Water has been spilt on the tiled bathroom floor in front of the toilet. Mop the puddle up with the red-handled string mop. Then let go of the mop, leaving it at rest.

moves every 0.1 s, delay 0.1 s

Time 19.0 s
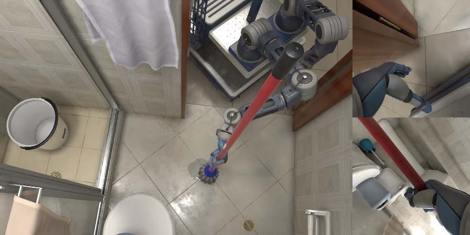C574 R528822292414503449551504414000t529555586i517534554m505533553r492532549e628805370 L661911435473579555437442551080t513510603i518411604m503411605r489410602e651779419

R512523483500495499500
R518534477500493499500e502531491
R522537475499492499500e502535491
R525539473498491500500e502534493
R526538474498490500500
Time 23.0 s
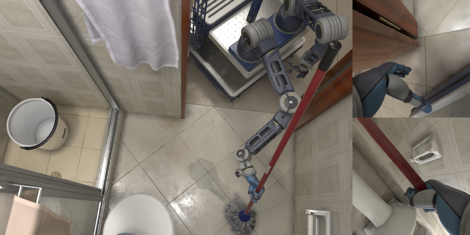C574 R575863258457483411590495457000t529555586i517534554m505533554r492531548e627847365 L661911435473579555437442551080t513510603i518411604m503411605r489410602e651779419

R472497513508509498500
R471498513509511498500
R470498515509512498500
R469499519508512499500i500507494
R469499525506513499500e506494502
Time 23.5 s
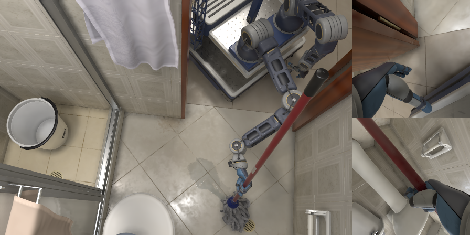C574 R560864265441495419581498441000t529555586i517535554m505533554r492531548e629841365 L661911435473579555437442551080t513510603i518411604m503411605r489410602e651779419

R469499531505513499500
R470498535505513499500r499503498
R471499537504513499500
R471499538503513499500r499504498
R470499540503513499500
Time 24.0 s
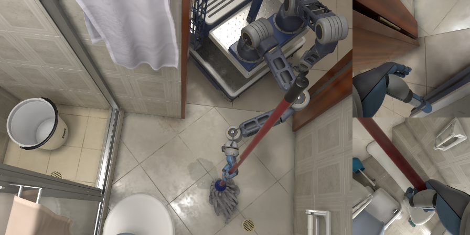C574 R544864284424500435565501424000t529555586i517534554m505534554r491531549e633838367 L661912434473579555437442551080t513510603i518411604m503411605r489410602e651779418

R470498540503512499500e502498501
R470499540503512499500
R469499539503511499500
R465499536504510499500
R461500534505510498500
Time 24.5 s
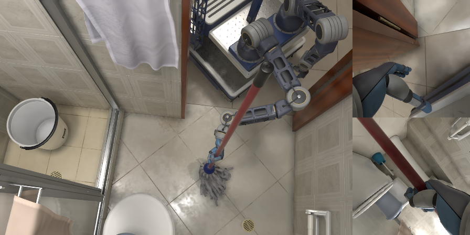C574 R526865306412504452548504412000t529555586i517534554m505534554r491532549e631837366 L661911434473579555437442551080t513510603i518411604m503411605r489410602e651779418

R458501531506510497500
R457501529506510497500i501506494m499508497r500503497
R455500529504510498500
R455499529503510499500e470502491
R458497527501509500500e472506492
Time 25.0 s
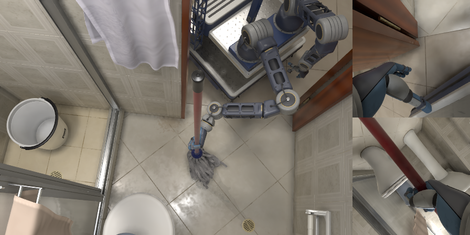C574 R503866322405510470531509405000t529555586i517534553m504533553r492532549e616834360 L661911435473579555437442551080t513510603i518411604m503411605r489410602e651779418

R462496524499509501500r500503496e473504494
R469496520498507501500m500508497
R477496515498505501500
R488497508
R496498503500501501500
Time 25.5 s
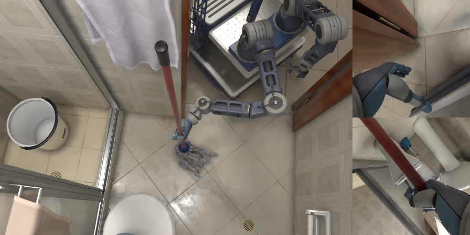C574 R488865332402508481520507402000t529555586i517534553m504533553r492531549e606836358 L661911435473579555437442551080t513510603i518411604m503411605r489410602e651779419

Rm500509498
hold
Ri500507495
hold
R500499500m500509498
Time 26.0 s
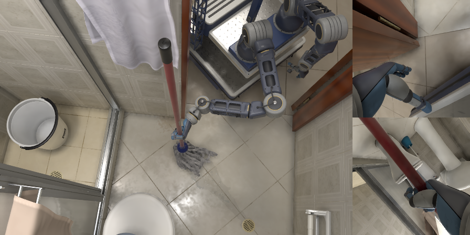C574 R488865332402507481520507402000t529555586i517534553m504533553r492531549e606836358 L661911434473579555437442551080t513510603i518411604m503411605r489410602e651779419

hold
R500499500
hold
hold
hold
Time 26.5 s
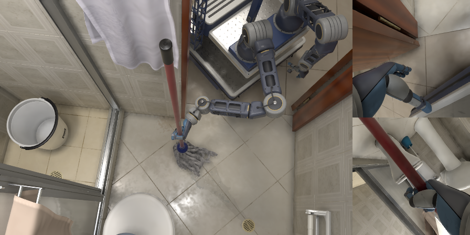C574 R488865332402507481520507402000t529555586i517534553m505533553r492531549e606837358 L661911435473579555437442551080t513510603i518411604m503411605r489410602e651779419

R502497494498499501500r499504497
R504496486497498502500
R506497477497496502500
R508497469497495502500
R513498462498494501500i501507495
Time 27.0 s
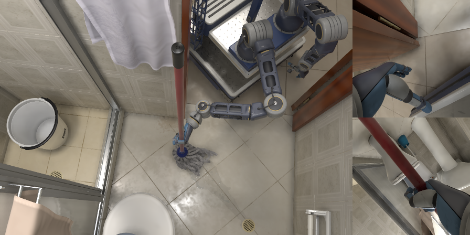C574 R490864322403503476524504403000t529555586i517534553m505534554r491532549e607838359 L661911434473579555437442551080t513510603i518411604m503411605r489410602e651779419

R519499457498493500500r500503496
R524499456499492500500
R529499457500492499500e511502502
R532498459499492499500e514502503 Le501500499
R534498460498492500500
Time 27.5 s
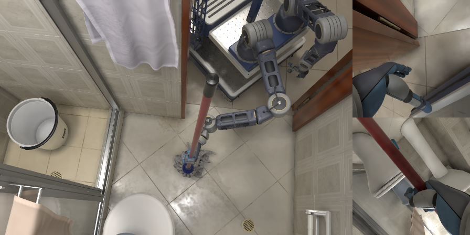C574 R504865298407502462538503407000t529555586i517534553m504534553r491532549e613840360 L661912435473579555437442551080t513510603i518411604m503411605r489410602e650779419

R536497463497492500500
R538498465497492500500
R540497468496492500500
R541497470495491500500
R541498474494489500500
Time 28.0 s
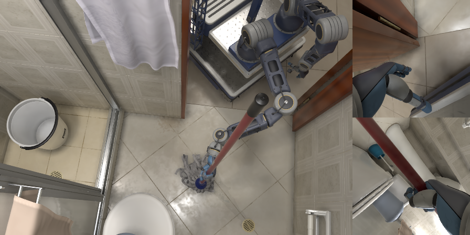C574 R527864278415497447553499415000t529555586i517534553m504534554r491532549e621841362 L661911434473579555437442551080t513510603i518411604m503411605r489410602e651779418

R542498477494488500500r500502496
R543499478495487501500e511511505
R544498475496485502500e507512504
R542497471499485503500
R540496468502484504500
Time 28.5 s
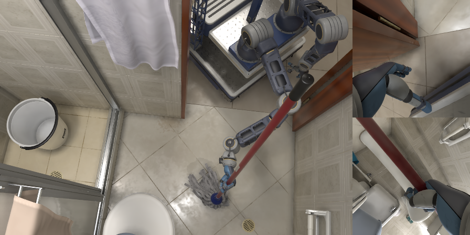C574 R548864265430491429571497430000t529555586i517534553m505533553r492532549e625846364 L661911435473579555437442551080t513510603i518411604m503411605r489410602e651778418

R539497467504484504500
R537497466505484505500
R537497465506484505500
R537498466507484505500
R538499466508484504500e475499494
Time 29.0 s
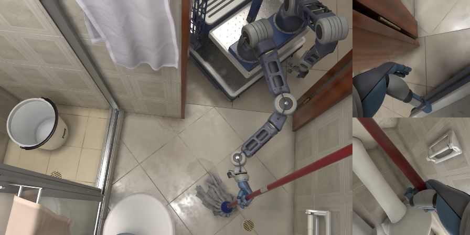C574 R570864245455492411588511454000t529555586i517534553m505533553r492532549e617845361 L661911435473579555437442551080t513510603i518411604m503411605r489410602e651779418

R537500466508485504500
R535502470507488504500
R532502475506491504500
R531505482505493504500i501508496
R526509491503495505500
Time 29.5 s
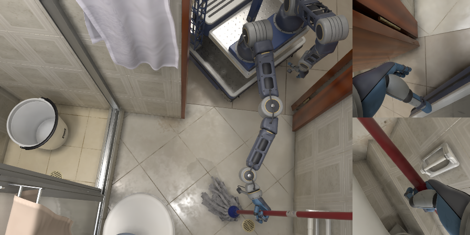C574 R589866230474500403594525475000t529555586i517534553m505533553r492532549e600845358 L661911434473579555437442551080t513510603i518411604m503411605r489410602e651779418

R520510498502496504500r501502496
R513507501501498503500
R506504502
Ri500507495
hold
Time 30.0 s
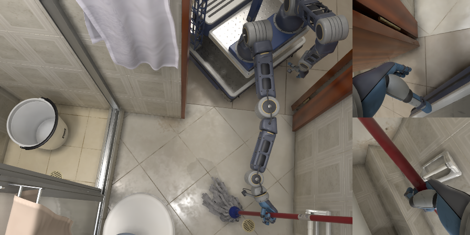C574 R595870230477501403593531478000t529555586i517534554m505534554r492532549e600846358 L661911434473579555437442551080t513510603i518411604m503411605r489410602e651779418

Rr500502496
R502500501
Rr499502496
hold
Rm501508497
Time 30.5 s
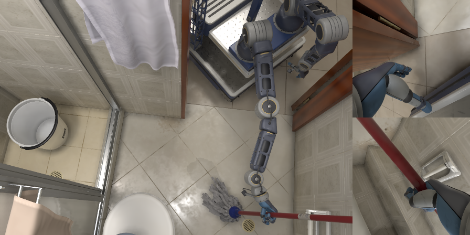C574 R595870230477501403593531479000t529555586i517534554m504534554r492531549e600846358 L661912435473579555437442551080t513510603i518411604m503411605r489410602e651779418

hold
R502501501500501500500t500500501i500500501m500500501r500500501
Rt499492508i500496515m499498505r500500502
Rt496475517i501506539m499506529r500498516
R501500500499500500500t491451519i502535550m499528546r498518544
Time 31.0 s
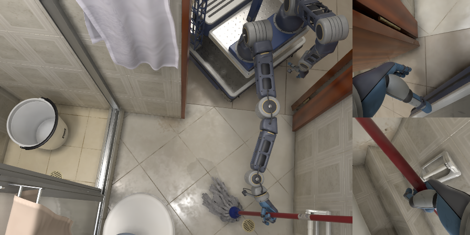C574 R595870230477501403593531479000t529547593i516530568m504531561r492529553e601846359 L661911435473579555437442551080t513510603i518411604m503411605r489410602e651779418

Rt486447511i504557537m499556544r498547551
Ri501545516m499552526r498560536
R500498501t491477497i499529499m500529507r499549511
Rt495489498m500514500r500524499
Ri499507498m500506499
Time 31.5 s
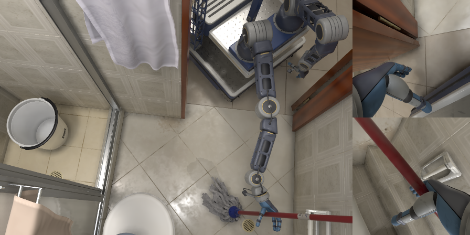C574 R596870230477501403593531479080t513491604i518588605m504586606r489589602e601847359 L661911434473579555437442551080t513510603i518411604m503411605r489410602e651779418

Rt499497499
hold
hold
R502499510
R504499520
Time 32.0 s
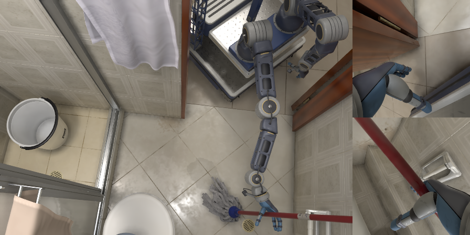C574 R596870231477501403593531478080t513490603i518587605m504589605r489590602e604847359 L661911435473579555437442551080t513510603i518411604m503411605r489410602e651779418

R507498531
R506498538e555501515
R507498543e553504520
R505499546
R503498545
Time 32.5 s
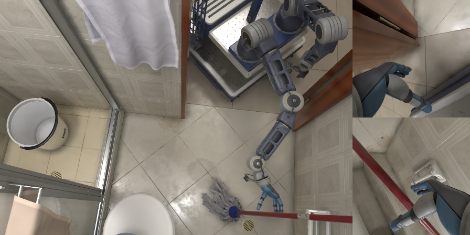C574 R599870251477500403593531479080t513490603i518587605m504589605r489590602e632847367 L661911435473579555437442551080t513510603i518411604m503411605r489410602e651778418

R500499541
R497499533
R495499525
R497499514
R499499505
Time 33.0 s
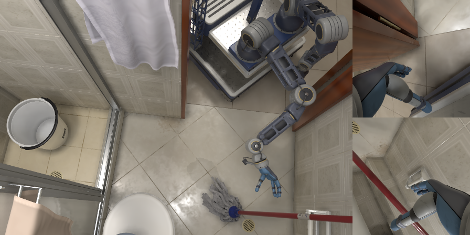C574 R598870267477500403593531478080t513490603i518588605m504589605r489590602e643847373 L661911435473579555437442551080t513510603i518411604m503411605r489410602e651779418

hold
hold
hold
hold
R499499500
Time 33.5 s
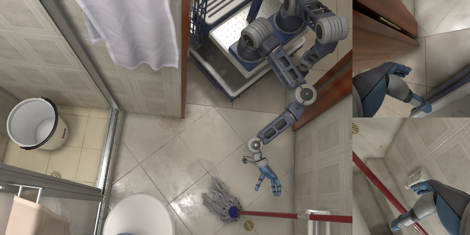C574 R598870267477500403593531478080t513490603i518588605m504589605r489590602e643847373 L661911435473579555437442551080t513510603i518411604m503411605r489410602e651779418

hold
hold
hold
hold
hold
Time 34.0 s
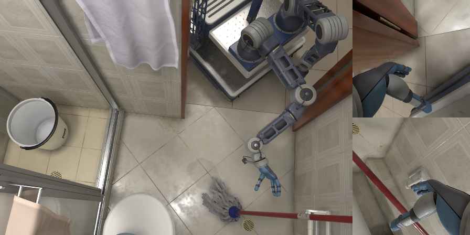C574 R598870267477500403593531478080t513490603i518588605m504589605r489590602e643847373 L661911434473579555437442551080t513510603i518411604m503411605r489410602e651779418

hold
hold
hold
hold
hold
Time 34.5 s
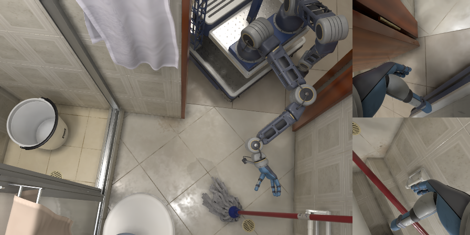C574 R598870267477500403593531478080t513490603i518588605m504589605r489590602e643847373 L661911434473579555437442551080t513510603i518411604m503411605r489410602e651779418

hold
hold
hold
hold
hold
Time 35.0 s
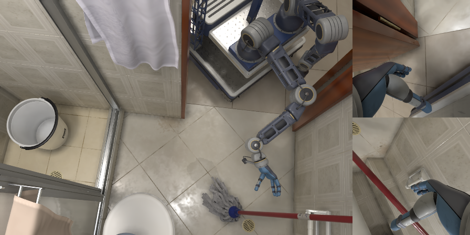C574 R598870267477500403593531478080t513490603i518588605m504589605r489590602e643847373 L661911434473579555437442551080t513510603i518411604m503411605r489410602e651779418

hold
hold
hold
hold
hold
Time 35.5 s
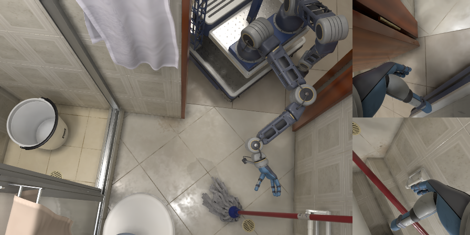C574 R598870267477500403593531478080t513490603i518588605m504589605r489590602e643847373 L661911434473579555437442551080t513510603i518411604m503411605r489410602e651779418

hold
hold
hold
hold
hold
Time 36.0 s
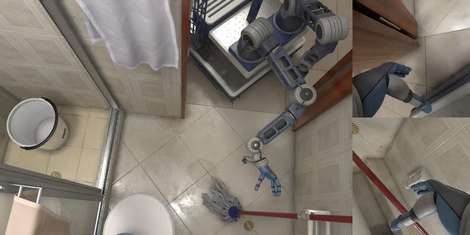C574 R598870267477500403593531478080t513490603i518588605m504589605r489590602e643847373 L661911434473579555437442551080t513510603i518411604m503411605r489410602e651779418

hold
hold
hold
hold
hold
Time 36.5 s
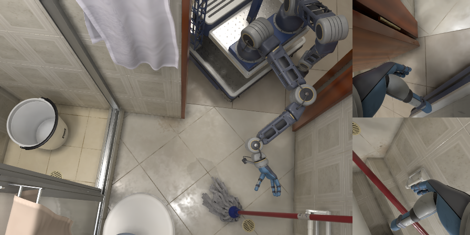C574 R598870267477500403593531478080t513490603i518588605m504589605r489590602e643847373 L661911434473579555437442551080t513510603i518411604m503411605r489410602e651779418

hold
hold
hold
hold
hold
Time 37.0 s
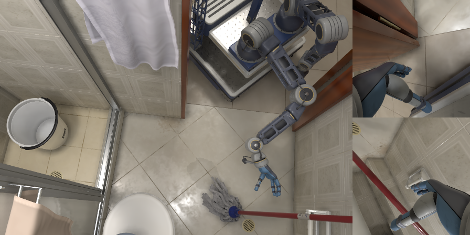C574 R598870267477500403593531478080t513490603i518588605m504589605r489590602e643847373 L661911434473579555437442551080t513510603i518411604m503411605r489410602e651779418

done
